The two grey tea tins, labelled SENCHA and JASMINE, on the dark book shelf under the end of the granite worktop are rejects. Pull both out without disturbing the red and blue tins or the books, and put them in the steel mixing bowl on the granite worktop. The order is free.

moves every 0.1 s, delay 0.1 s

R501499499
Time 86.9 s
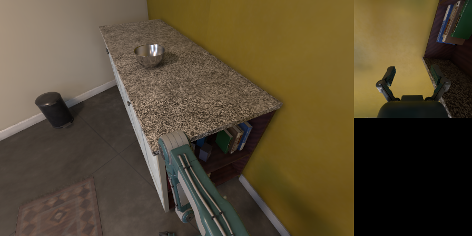C544 R550702333586507550450520584070

R501501502500501504500
R501504507500503509500
R502506511500505513500
R502507514500506516500
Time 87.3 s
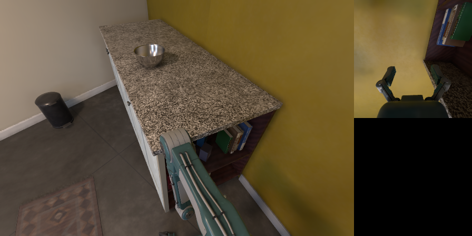C544 R550704335587514547451516586070

R502507514499506517500
R501508514499506518500
R501508514500506518500
R502508514500506518500
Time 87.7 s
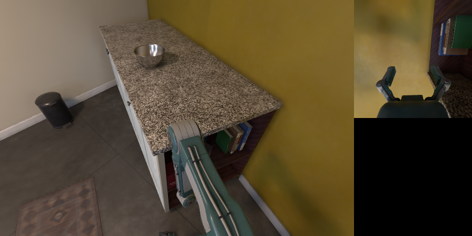C544 R551708342584537539456505590070

R501507514500506517500
R501507513499506517500
R501508513499506518500
R501507514500506518500
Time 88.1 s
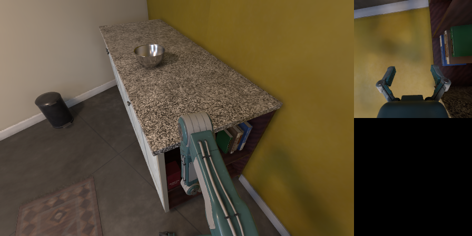C544 R551712348575558531464496593070

R501507514500506518500
R501507514500506517500
R501507513500506517500
R501507513500506518500
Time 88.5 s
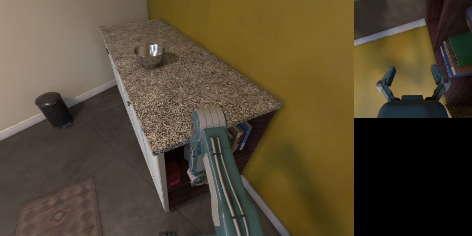C544 R551715355560576525475488596070

R501507513500506518500
R500506514500506518500
R499506514500506518500
R500506514501506517500
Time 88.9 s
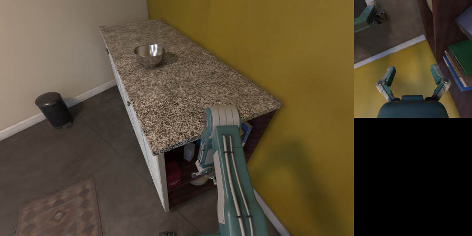C544 R551719361539590520488484598070

R500506514501505517500
R499506514501505518500
R498505515502506518500
R497504516502506518500
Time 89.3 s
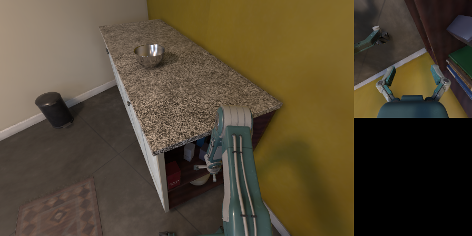C544 R550722367516597518501481598070

R497504517502505518500
R497504518503505517500
R496504519503505517500
R495503520503505517500
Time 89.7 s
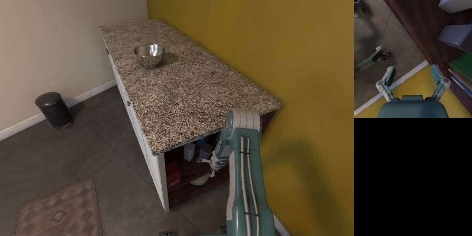C544 R548724375492597521514480597070

R495502521503505518500
R494502521503506518500
R494503521502506518500
R494503521502505517500
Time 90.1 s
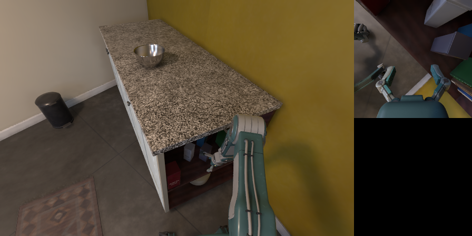C544 R545726385468591526527482595070

R493503521503505517500
R492503521503506518500
R491502523502506518500
R489501525502506517500
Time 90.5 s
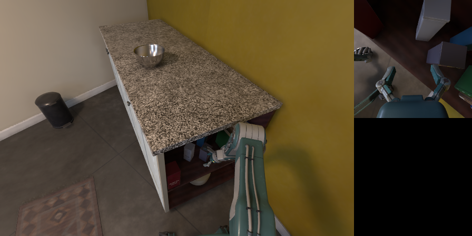C544 R542728394448579531538489592070

R484500529501507515500
R478499532500508513500
R476500529500507509500
R479504521500504505500
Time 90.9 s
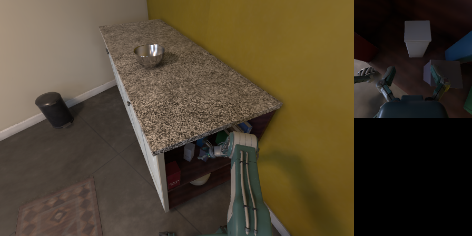C544 R534728407435567537548498587070

R485504512500502503500
R494502504
R499499501500501500500
hold
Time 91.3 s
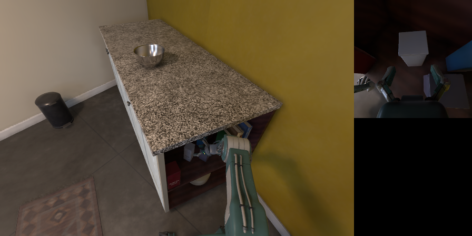C544 R529730412434564539551500586070

hold
R495500503
R488502509
R485505510500499500500
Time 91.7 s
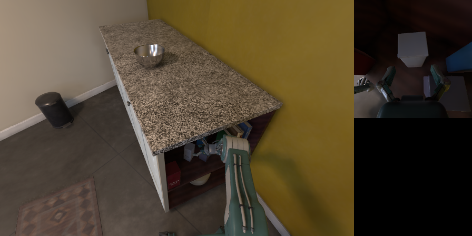C544 R527731413434564539551500586070

R486508509
R488510507
R489509506
R492507505
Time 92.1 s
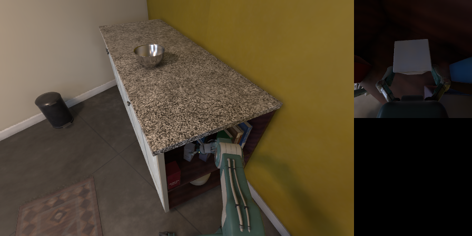C544 R521735417434564538550500586070

R493505504
R494504503
R495502502
R497501501
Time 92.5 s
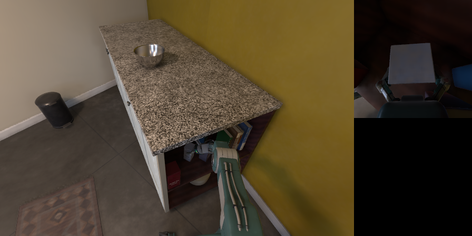C544 R518738419434564538550501586070

hold
R501499499
R501499499500500499460
R500499499500500499460
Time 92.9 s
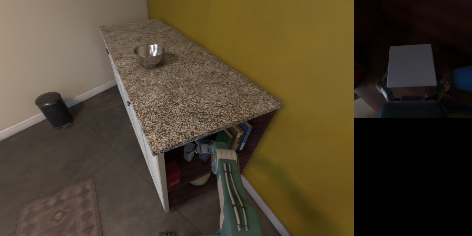C544 R518738419434564538551500586070

R500498499501500500460
R500498499500500500460
R500498499500500500490
R500498499500500500490
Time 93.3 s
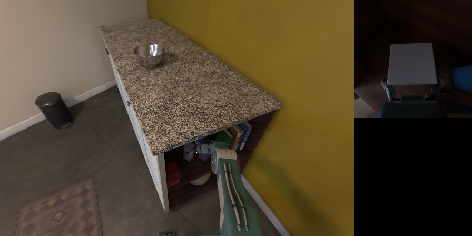C544 R518738419434565539550500586059

R500498499500500500490
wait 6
R501497499
hold
hold
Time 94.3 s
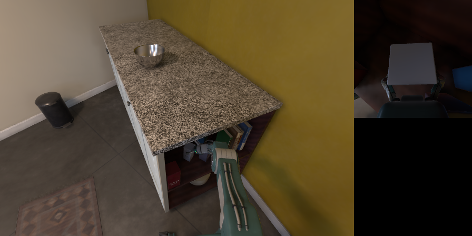C544 R518738419434565539550500586059

R500496499500500501500
R500489496501500503500
R501481491502500506500
R503476482503502509500
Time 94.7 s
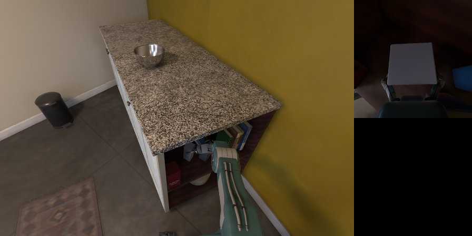C544 R518736419433563539551500586059

R505473475504504510500
R506469471504506508500
R507468469504508504500
R505467466501510500500
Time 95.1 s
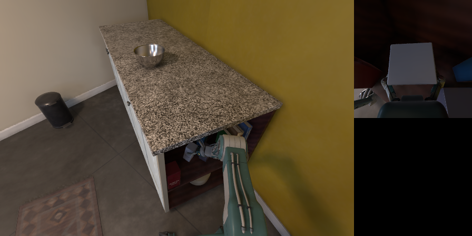C544 R520725409428552546556503583059

R502465461498511496500
R500462459496511493500
R498462460495510491500
R498461461495510491500
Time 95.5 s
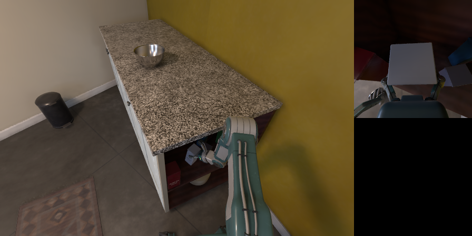C544 R522711393440556557569500573059

R499461462496510491500
R499460463496510491500
R500459464495510491500
R501458463494509492500
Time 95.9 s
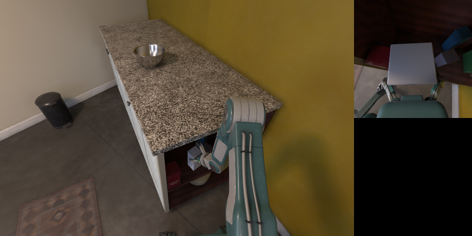C544 R522694376458567561579494561059

R501458463494509493500
R500458465494507493500
R499457466493506493500
R497454470493505494500
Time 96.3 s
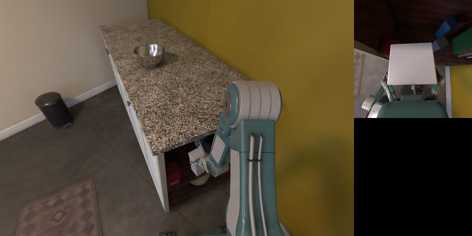C544 R523677360474576560585489551059

R495452474493504494500
R492449480493503494500
R489447487493503494500
R486447495494502493500
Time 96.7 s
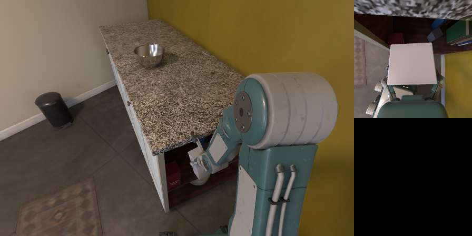C544 R521657348486584553588486546059

R482447501495501493500
R479449506496501494500
R476450511496502495500
R474452514497502497500
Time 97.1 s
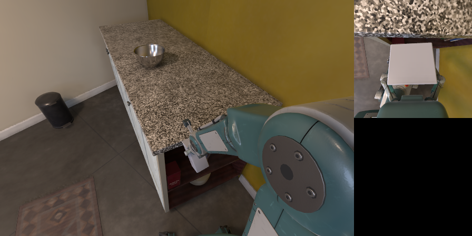C544 R514635347495589546587481545059

R473453516497502498500
R472454518496502499500
R471457520495502501500
R471459522495501502500
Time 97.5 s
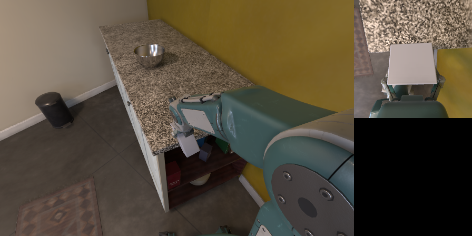C544 R502615353500591541588480544059

R471461522495501503500
R470461523495501504500
R470462525495501505500
R470464525495500505500
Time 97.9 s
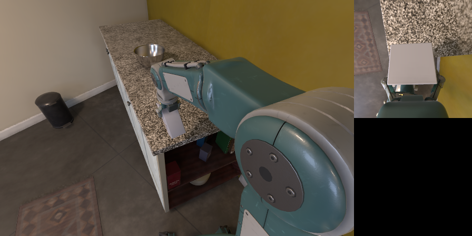C544 R488598363497594533589488543059

R471464525496500505500
R475468522497500505500
R479472519498499505500
R487482511499499504500
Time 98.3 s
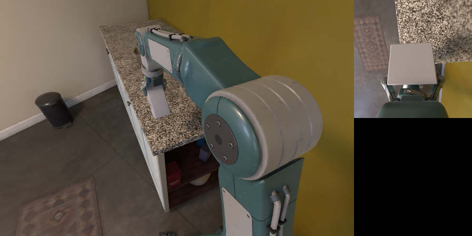C544 R475583373491596526590497544059

R496492504
R501497500
hold
hold
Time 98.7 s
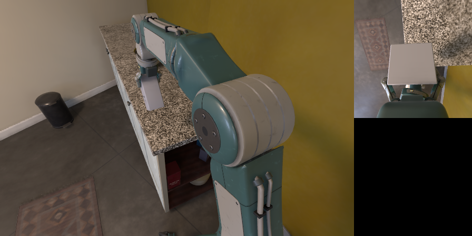C544 R471579376487596524589500545059

hold
hold
R502498499
hold
R502498499
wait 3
B500503498
B500507495
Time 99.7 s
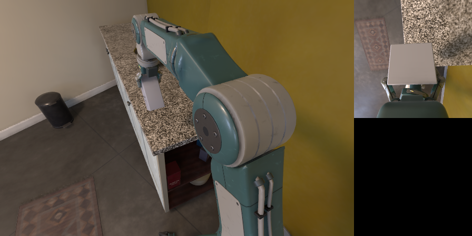C544 R472579376487596525589500545059

B501512492
B501516489
B502519487
B502523484
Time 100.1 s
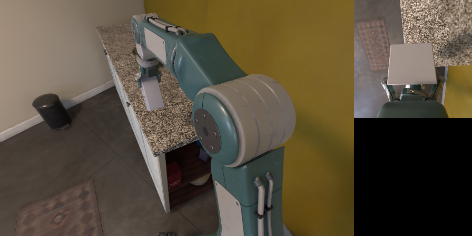C544 R471579376487596525589501545059

B502527481
B502530478
B503534476
B504538474
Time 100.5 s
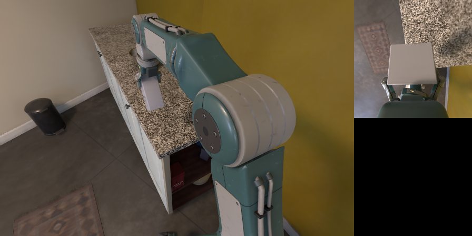C544 R471579376487596525589501545059

B504541472
B504544469
B504547466
B505550464
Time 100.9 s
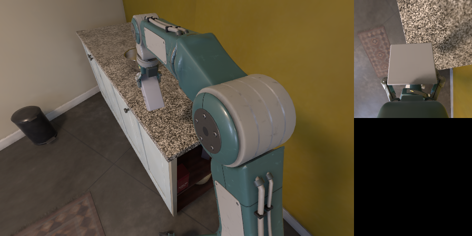C544 R471579376487596525589501545059

B505553462
B506557460
B507560458
B507562457
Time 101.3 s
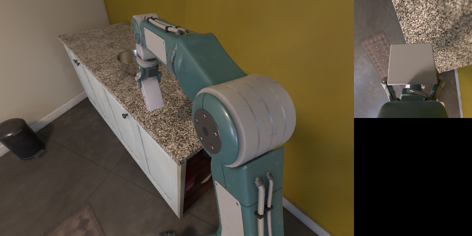C544 R471579376487596524589501545059

R498499498 B507564455
B507565453
B507567452
B507569451
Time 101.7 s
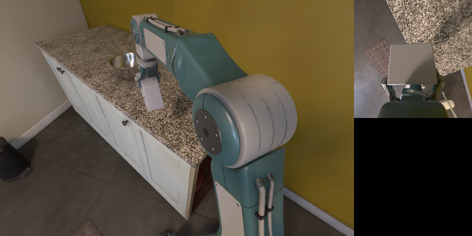C544 R471579376487596525589501545059

B508570450
B508572449
B508573449
B508574448
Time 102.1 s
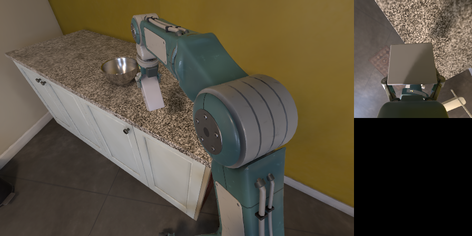C544 R471579376487596525589501545059

B509574447
B509576445
B508576447
B508575447
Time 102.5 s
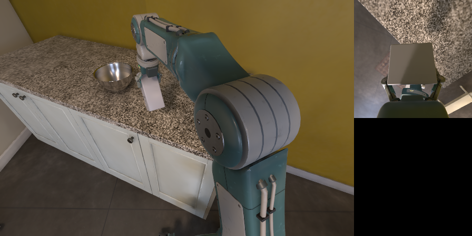C544 R472579375487596525589501545059

B508575447
B508574447
B508573448
B509573448
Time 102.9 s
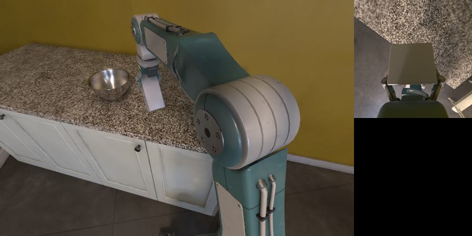C544 R472579375487596525589500545059

B508572450
B508571450
B508568452
B508567452
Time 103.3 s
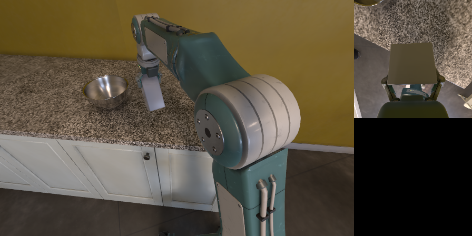C544 R472579375487596525589500545059

B507565453
B506564455
B506560458
B506557459
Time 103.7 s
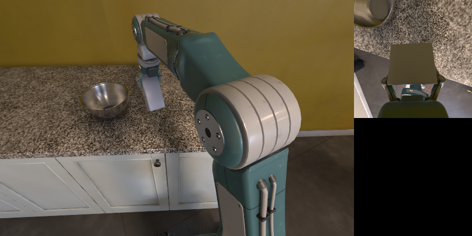C544 R472579375487596525589500545059

B506555461
B505552463
B505550465
B504548467
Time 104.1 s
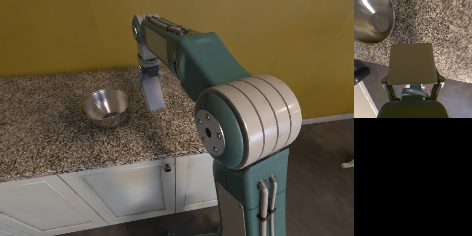C544 R472579375487596525589500545059

B503543470
B503539472
B503536474
B503533476
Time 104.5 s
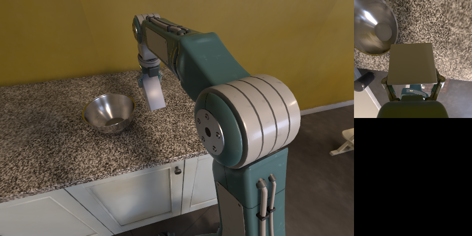C544 R473579376487596525589500545059

B503529480
B502525482
B502521485
B501518487
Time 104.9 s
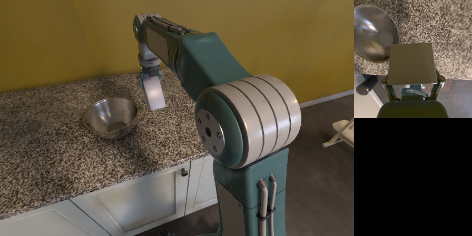C544 R473579376487596525589500545059

B501514491
B500510493
B500505496
hold
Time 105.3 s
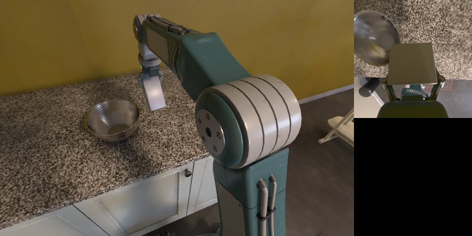C544 R473579376487596525589500545059

hold
hold
hold
hold
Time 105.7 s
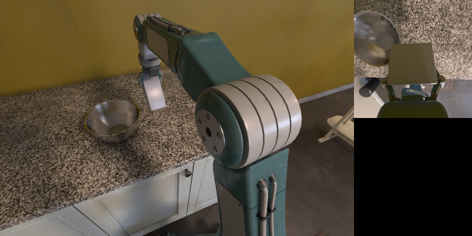C544 R473579376487596525589501545059

R484501499500497500500
R467505499500493500500
R456509500500491500500
R453510500500491500500
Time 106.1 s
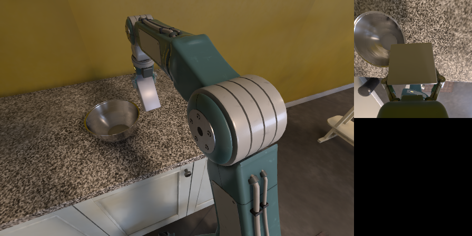C544 R465580376486596524587500549059

R452513501500492500500
R454517502501493500500
R458521502500494501500
R463523502500495501500
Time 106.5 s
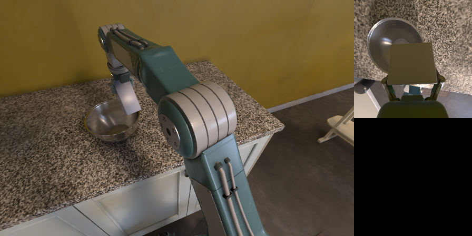C544 R444587376484596522580499560059

R469525503
R475526504501498500500
R481526504500498500500
R486525504
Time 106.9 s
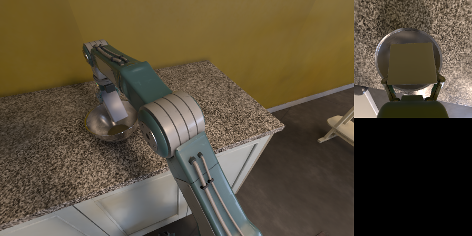C544 R429598378483596521577500564059

R490523503
R493521502
R495518502
R497514502
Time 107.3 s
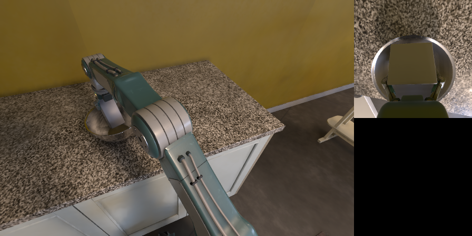C544 R424609380483596521576500564059

R499510501
R500508500500500501511
R501504500
hold
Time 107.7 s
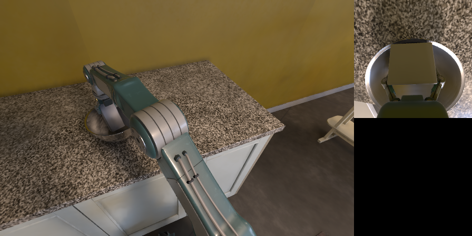C544 R422615381482596520576500564062

hold
hold
hold
R503489496
R506478494
